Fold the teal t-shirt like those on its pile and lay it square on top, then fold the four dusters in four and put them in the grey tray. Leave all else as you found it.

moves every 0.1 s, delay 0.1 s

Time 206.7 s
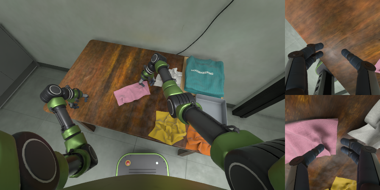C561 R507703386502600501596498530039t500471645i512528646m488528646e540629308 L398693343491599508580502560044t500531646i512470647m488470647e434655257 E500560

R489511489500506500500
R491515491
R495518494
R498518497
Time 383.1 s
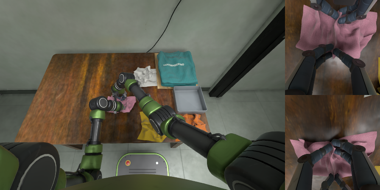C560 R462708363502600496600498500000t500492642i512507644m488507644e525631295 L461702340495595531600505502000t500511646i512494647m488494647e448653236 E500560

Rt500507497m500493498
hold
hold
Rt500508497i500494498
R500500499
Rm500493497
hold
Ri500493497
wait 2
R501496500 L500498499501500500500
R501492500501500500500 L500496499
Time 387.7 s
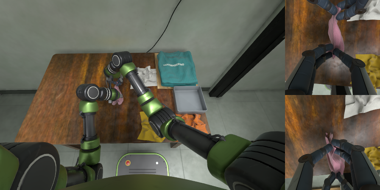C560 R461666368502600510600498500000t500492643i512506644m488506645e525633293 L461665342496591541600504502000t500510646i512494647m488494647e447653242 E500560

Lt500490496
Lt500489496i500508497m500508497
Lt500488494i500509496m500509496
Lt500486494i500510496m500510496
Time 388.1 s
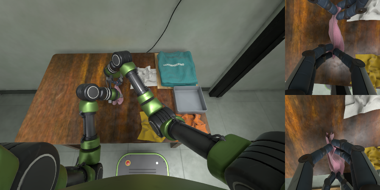C560 R461666368502600510600498500000t500492643i512506644m488506645e525633293 L461665342496591541600504502000t500510646i512493647m488494647e447653242 E500560

Lt500485493i500511495m500511495
hold
Lt500484493i500512495m500512495
hold
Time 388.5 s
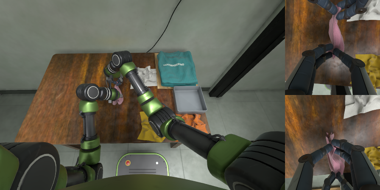C560 R461666368502600510600498500000t500492643i512506644m488506645e525633293 L461665342496591541600504502000t500510646i512493647m488494647e447653242 E500560

hold
B500496500
B500485500
B500470500
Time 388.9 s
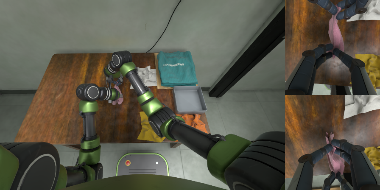C560 R462666368502599510600498500000t500492643i512506644m488506645e527633293 L463665342496591541600503502000t500510646i512493647m488494647e450653242 E500560

B500455500
B500445500
L505498499 B500439500
B500440500
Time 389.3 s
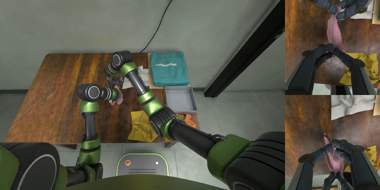C560 R469671371502600510600498500000t500492643i512506644m488506645e529638296 L469670346496591541600504502000t500510646i512493647m488494647e451659246 E500560

B500447500
B500458500
B500473500
B500488500
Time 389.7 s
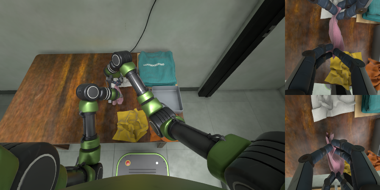C560 R465664367501600510600499500000t500492643i512506644m488506645e528631293 L465663342495591541600504502000t500510646i512493647m488494647e451652242 E500560

R496500499
hold
hold
hold
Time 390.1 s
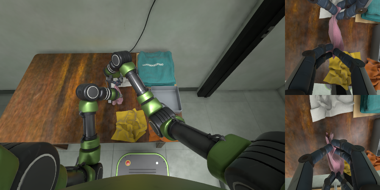C560 R463664367502599510600498500000t500492643i512506644m488506645e527631293 L463664342496591541600503502000t500510646i512493647m488494647e450652242 E500560

hold
B500500500
hold
hold
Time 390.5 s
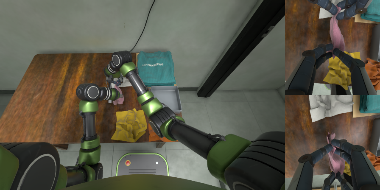C560 R464664367502600510600498500000t500492643i512506644m488506645e527631293 L464663342496591541600504502000t500510646i512493647m488494647e450652242 E500560

R499499499
hold
Lt500486493i500510495m500510495
Lt500489496i500508497m500508497
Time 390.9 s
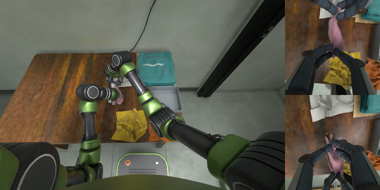C560 R464664367502600510600498500000t500492643i512506644m488506645e528631293 L464664342496591541600504502000t500510646i512493647m488494647e450652242 E500560

Lt500491496i500506497m500506497
hold
hold
hold
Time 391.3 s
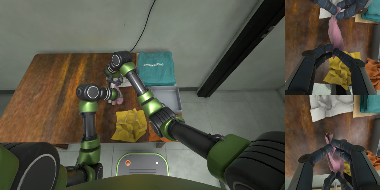C560 R464664367502600510600498500000t500492643i512506644m488506645e527631293 L464664342496591541600504502000t500510646i512493647m488494647e450652242 E500560

hold
hold
hold
hold
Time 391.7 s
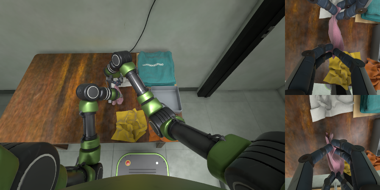C560 R464664367502600510600498500000t500492643i512506644m488506645e527631293 L464664342496591541600504502000t500510646i512493647m488493647e450652242 E500560

R506499499 L506499499
R511499500 L511499499
R518500500 L518499500
R523500501500499500500 L523500500
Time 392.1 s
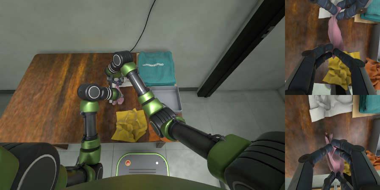C560 R465664367502599510600498500000t500492643i512506644m488506645e528632292 L466664342496591541600504502000t500510646i512493647m488493647e450652242 E500560

R528500501 L528500501i500507497
R532499501 L532500501
R536500501 L537500501
R540501501 L541501501501499499500t500489496i500508497m500508497
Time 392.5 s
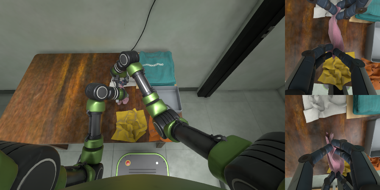C560 R475664368502599510600498501000t500492643i512506644m488506645e533635291 L475664343495591541600504502000t500510646i512493647m488493647e450652243 E500560

R542501502500499500500 L543501501t500491497i500507498m500507498
R543502501 L544502500t500491496i500507497
R542502502500499499500 L543502500500500499500t500489496i500508497m500508497
R541502501 L542502500t500491496i500507497m500507497
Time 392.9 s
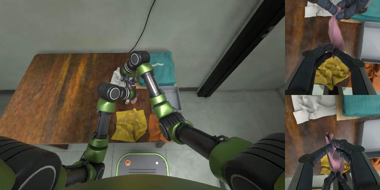C560 R487665368502599510600498502000t500492643i512506644m488506645e538637290 L487665343496591542600503504000t500510647i512493647m488493647e450652245 E500560

R541503501 L541502500t500489495i500508496m500508496
R541503501 L541503500500501499500t500488494i500509496m500509496
R541504500500500499500 L541504500500501498500t500487494i500510496m500510496
R540504500 L541505500t500486493i500511495m500511495
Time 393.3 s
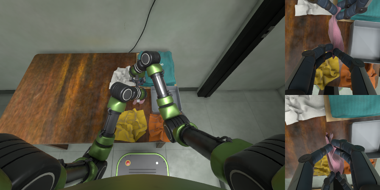C560 R501666369502599510600498502000t500492643i512506644m488506645e545640287 L501666344497591541600502503000t500510646i512493647m488493647e453652250 E500560

R540506500 L540506499500501498500t500484493i500512495m500512495
R539507500499500498500 L539506499500501498500
R538508500 L538507499499501498500
R536508500499500498500 L537508499499501497500
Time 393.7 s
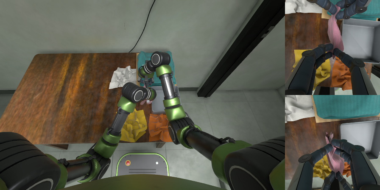C560 R513668369504599509600496502000t500492643i512506644m488506645e549642286 L514668344498591541600501502000t500510646i512493647m488494647e456651253 E500560

R535509500499501498500 L535509500499501497500
R533509500 L533510500499501497500
R531511500499500498500 L531511499499501497500
R529512500499500498500 L529511499499502497500
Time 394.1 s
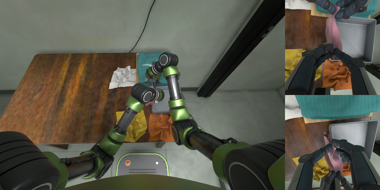C560 R523671369505600508600495502000t500492643i512506644m488506645e552642285 L523671344501592540600498502000t500510646i512493647m488493647e458651255 E500560

R527514500498500497500 L527513499499502497500t500486493i500511495m500511495
R526515500 L526514499499502497500t500484493i500512495m500512495
R525516500498500497500 L525516499499501497500
R524517500498500497500 L524517499499501496500
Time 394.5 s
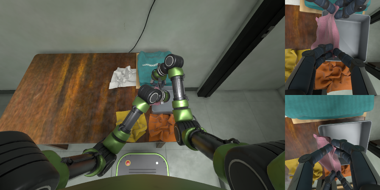C560 R533676370508599506600492502000t500492643i512506644m488506645e555643284 L533676344505592539600495500000t500510647i512493647m488494647e461650258 E500560

R523517499498500497500 L523518499499501496500
R522518500498501497500 L522518499498502496500
R521518500498501497500 L521518499498502496500
R520518500498500497500 L520517499
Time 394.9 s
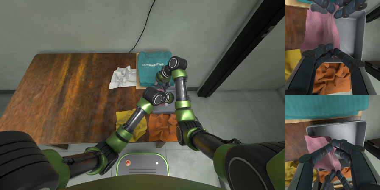C560 R539681370510599504599490502000t500492643i512506644m488506645e557643283 L540681344508593537600492499000t500510647i512493647m488493647e463650259 E500560

R519517500498500497500 L519518499499501497500
R518517500499500497500 L518517499499501497500
R518517500499500497500 L518517499498501496500
R518517499499500497500 L517517499498501496500
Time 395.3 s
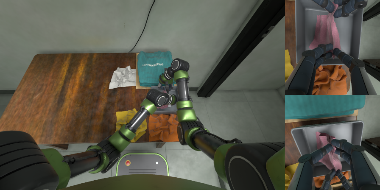C560 R546688370514599502599486502000t500492643i512506644m488507645e559643283 L547687345512593535599488498000t500510647i512493647m488494647e465649261 E500560

R516517499498500497500 L516518499498501496500
R515517500498500497500 L515518499499501497500
R514517500 L514517499499501497500
R513517500499500498500 L512516499499501498500
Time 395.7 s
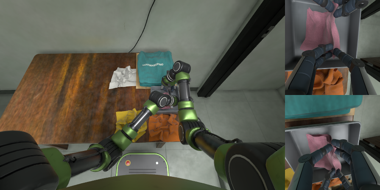C560 R551693370516599500599484502000t500492643i512506644m488507645e559643284 L551693345515593533599485497000t500510647i512493647m488494647e467648262 E500560

R511516499499500498500 L511516499499501498500
R509515499 L510515499499501498500
R508514500499500499500 L508514499
R507512500499500499500 L507512499
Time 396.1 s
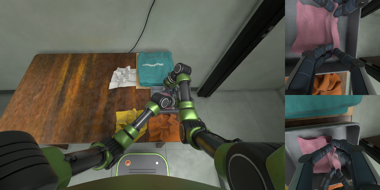C560 R554698370518598499598482503000t500492643i512506644m488507645e560643284 L555698345517593532598483496000t500510647i512493647m488494647e469648264 E500560

R506510500 L505510499
R504508500 L504509499499500499500
R503507499500500499500 L503507499
R502505500 L502506499
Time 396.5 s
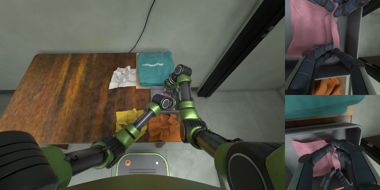C560 R556702370519598498598481503000t500492642i512506644m488507645e561643285 L557702345518593531598482496000t500510647i512493647m488494647e470647265 E500560

hold
hold
R499500499
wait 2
Rt500507497i500495498m500493497 Lt500487493i500510495m500510495
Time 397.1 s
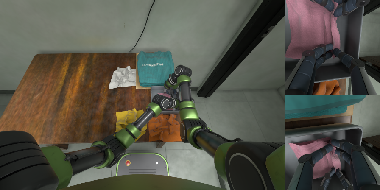C560 R557703370519598498598481503000t500492642i512506644m488507645e561643285 L557703345519593531598482496000t500510647i512493647m488493647e470647265 E500560

R499498499t500501500i500501500m500500499 L499498499t500495496i500502497m500502497
Rt500492502i500509502m500508501 Lt500505498i500493499m500493499
Rt500490503i500511502m500510501 Lt500508500i500490500m500490500
R500498499t500489503i500511502m500510501 L500497499t500510501i500489501m500489501
R500497499t500494502i500506501m500505501 Lt500506501i500494501m500493501
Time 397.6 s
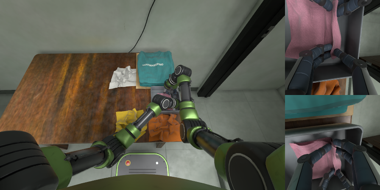C560 R557703370519598498598481503008t500487644i512512646m488512646e561643285 L557702345519593531598482496007t500513645i512489646m488489646e470647265 E500560

Rt500498500i500502500 L500496499t500502500i500498500m500497500
R501496499 L501496499
R502496499 L502495500m500501500
R503495499 L503495500
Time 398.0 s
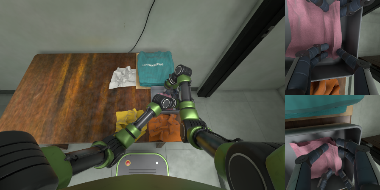C560 R557702370519598498598481503019t500482645i512517647m488517647e561643285 L558702345519593531598482496019t500518646i512483647m488482647e470647265 E500560

R504494499 L505494500
R506493499 L506494499
R507492499 L507492499
R507491499 L507491499
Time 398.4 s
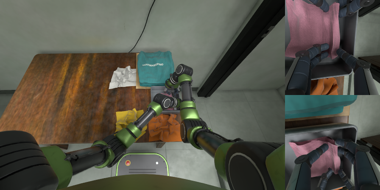C560 R559700370519598498598481503018t500482645i512517646m488517647e562643285 L559700345519593531598482496018t500518646i512483647m488483647e472647266 E500560

R507488500 L507488499
R507485500 L505485499
R506480499 L498481499
R504476499 L489477499
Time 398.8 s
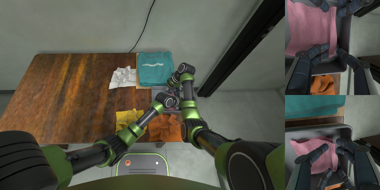C560 R561697370519598498598481503018t500482645i512517646m488517647e562642285 L561696345519593531598482496018t500518646i512483647m488483647e473646267 E500560

R501472499 L480472499
R498469499 L472469499
R496468499 L468468499
R494470499 L467470499
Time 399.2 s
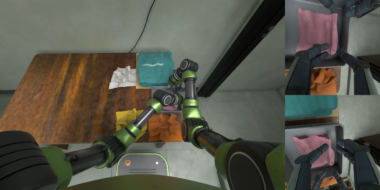C560 R562689370519598498598481503018t500482645i512517646m488517647e562642286 L556688345519593531598481496018t500518646i512483647m488483647e468648264 E500560

R495478499 L476478499
R496487499
hold
hold
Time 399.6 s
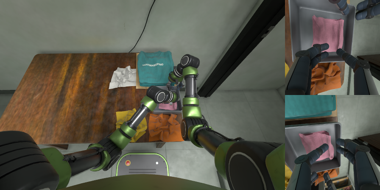C560 R561682370520598498598481503018t500482645i512517646m488517647e562642287 L549682345519593531598481496018t500518646i512483647m488483647e466649263 E500560

hold
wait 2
L499499499
R499499499 L498499499
hold
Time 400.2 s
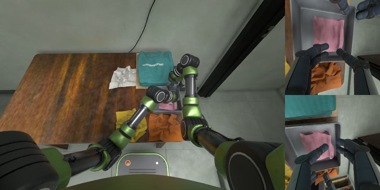C560 R560682370519598498598481503018t500482645i512517646m488517647e562641287 L548681345519593531598482496018t500518646i512483647m488483647e466649263 E500560

hold
hold
R496498497501500500500t500496500i500505500m500505500 L494497499t500504500i500496500m500496500
R492496496502500501500t500489500i500511500m500511500 L488496499500500501500t500511500i500489500m500489500
R486495493503499502500 L479494498
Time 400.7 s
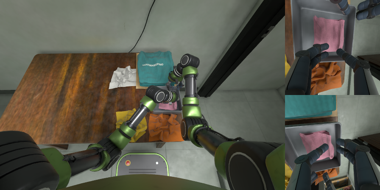C560 R560682370519598498598481503020t500481645i512518646m488518647e562642287 L548681345519593531598482496019t500519646i512483647m488483647e466649263 E500560

R482493491504499503500 L473493497500500502500
R478493488505498504500 L466492496499499502500
R475493486506498504500 L461491496498499503500
R473495485505498504500 L457492496498498503500
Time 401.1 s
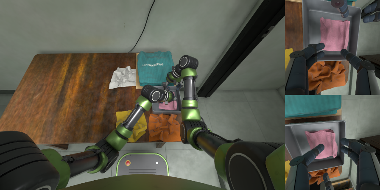C560 R554680367516599503599484503040t500471645i512528646m488528647e560644282 L539679344517594531599483497039t500529646i512472647m488473647e461650260 E500560

R472497484504498504500 L455493496498499504500
R471498483502497504500 L454495495497499504500
R471499482502497504500 L454496495497499504500
R471499482502497504500 L455497494496498503500
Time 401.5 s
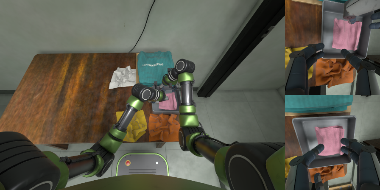C560 R546679363512599508599488505040t500471645i512528646m488528647e559646276 L525677343513595528599487498040t500529646i512472647m488472647e457651256 E500560

R471500481502497503500 L455498494497498503500
R471499481501497503500 L455499493496498503500
R471499480501496503500 L454501493496498504500
R472499480500496503500 L454503492495498503500
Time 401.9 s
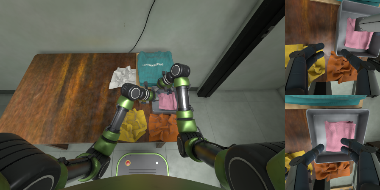C560 R538679358509599510599491508040t500471645i512528646m488528647e558648272 L513677341510596525599489500040t500529646i512472647m488472647e454651253 E500560

R473500480500496503500 L453506491494498503500
R473500480500497503500 L454508491494497503500
R473500480 L454510491493497503500
R474501479500497502500 L455512491493497503500
